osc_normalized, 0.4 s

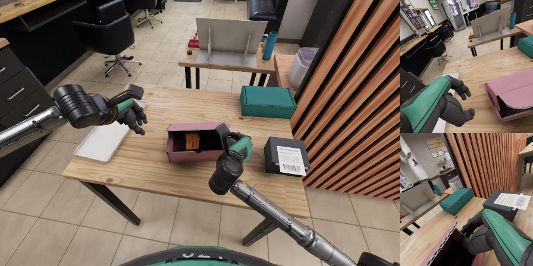R 464 -90 106, 78 29 -55, 33 -94 -4, 0, tips 14 37 124, 23 51 126, 6 50 125, -10 43 56, -22 42 51. L 450 186 172, 6 -27 -96, -98 -22 0, 27, tips 15 -25 124, 24 -68 125, 6 -68 125, -10 -40 66, -21 -39 60. Base. Head 1 48. Camera 96 2 571, 64 1 -77, 2 -100 0

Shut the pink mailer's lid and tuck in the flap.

[0.000, 0.000, 0.000, 0.000, 0.000, 0.000, 1.00, 0.000, 0.000, 0.000, 0.000, 0.000, 0.000, 0.000, 0.000, 0.000, 0.000, 0.000, 0.000, 0.000, 0.000, 0.000, 0.005, 0.002, 0.091, 0.236, 0.210, -0.293, 0.42, 0.000, 0.000, 0.000, 0.000, 0.000, 0.000, 0.000, 0.000, 0.000, 0.000, 0.000, 0.000, 0.000, 0.000, 0.000, 0.000, 0.000, 0.000, 0.000, 0.000]
